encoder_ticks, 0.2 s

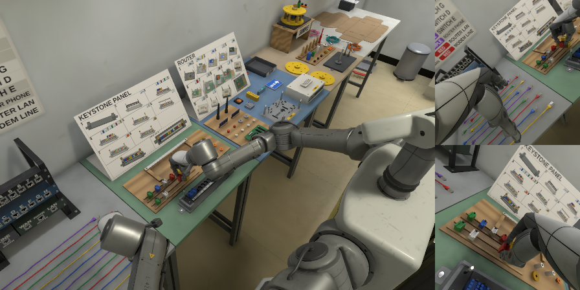R joints 59 18 -66 92 24 -87 78, 678 57 71, 0 -1 -100, 100 1 0, 5, tips 16 35 134, 17 65 135, 7 47 69, -11 45 61. L joints 49 97 -62 130 59 -44 51, 562 397 191, -1 0 -100, -98 21 0, 104, tips 9 10 133, 25 -112 135, 6 -113 135, -11 -113 131. Torso joints 765. Base. Camera 122 562 995, 43 -57 -71, -77 -64 5
2721,2250,1299,3094,2324,1060,2935,5,16,35,134,17,65,135,7,47,69,-11,45,61,2607,3150,1342,3523,2723,1545,2626,104,9,10,133,25,-112,135,6,-113,135,-11,-113,131,765,0,0,2048

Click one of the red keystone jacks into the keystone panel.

2720,2270,1316,3186,2334,986,2951,0,19,67,120,23,34,120,7,48,68,-11,46,60,2608,3150,1342,3524,2724,1544,2626,104,9,10,133,25,-112,135,6,-113,135,-11,-113,131,764,0,0,2048
